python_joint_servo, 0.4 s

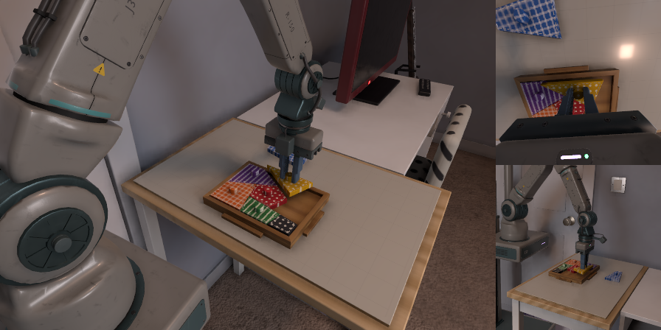R joints 11 34 -3 115 4 32 -11, 506 -108 63, 0 0 -100, -10 -99 0, 18. Torso joints 482. Camera -45 -314 501, 71 40 -58, 49 -87 0
arm.servo_j([0.191, 0.589, -0.058, 1.999, 0.064, 0.555, -0.188])
arm.gripper.move(0.018)
torso.move(0.482)

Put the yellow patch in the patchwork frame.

arm.servo_j([0.185, 0.618, -0.055, 2.000, 0.067, 0.525, -0.182])
arm.gripper.move(0.012)
